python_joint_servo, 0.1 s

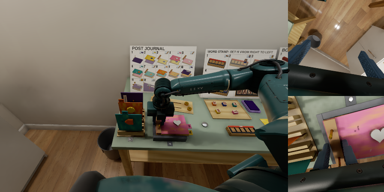R joints 82 54 -102 113 -103 75 85, 404 -226 60, 1 -1 -100, -40 -92 0, 29. L joints 0 124 27 112 -48 98 -147, 321 329 415, 0 0 -100, 0 100 0, 110. Torso joints 407. Base. Head -22 42. Camera 107 -31 542, 69 -28 -67, -37 -93 0
right.servo_j([1.427, 0.940, -1.779, 1.973, -1.797, 1.311, 1.487])
right.gripper.move(0.029)
left.servo_j([0.006, 2.173, 0.475, 1.949, -0.830, 1.717, -2.557])
left.gripper.move(0.110)
torso.move(0.407)
base.move(0.000, 0.000, 0.000)
head.move(-0.383, 0.732)

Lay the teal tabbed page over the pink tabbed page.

right.servo_j([1.468, 0.956, -1.751, 2.003, -1.754, 1.359, 1.486])
left.servo_j([0.008, 2.171, 0.474, 1.950, -0.831, 1.718, -2.557])
